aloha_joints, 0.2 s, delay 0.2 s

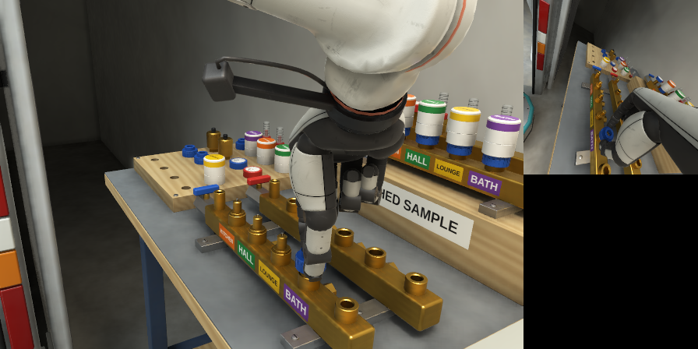R joints 54 28 77 4 103 -141, 493 -375 950, 0 1 -100, 66 75 0, 16, tips 22 40 176, 22 91 177, 10 64 89, -14 61 80, -31 59 72. Torso joints 403. Base. Camera 153 -672 1202, 62 70 -34, 75 -66 2
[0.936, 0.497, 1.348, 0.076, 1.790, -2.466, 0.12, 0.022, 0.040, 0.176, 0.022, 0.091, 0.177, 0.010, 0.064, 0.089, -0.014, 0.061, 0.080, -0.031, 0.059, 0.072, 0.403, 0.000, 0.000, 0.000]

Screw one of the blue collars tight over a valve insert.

[0.947, 0.434, 1.468, 0.196, 1.598, -2.278, 0.01, 0.023, 0.053, 0.173, 0.024, 0.078, 0.174, 0.010, 0.064, 0.089, -0.014, 0.062, 0.079, -0.031, 0.059, 0.072, 0.403, 0.000, 0.000, -0.001]
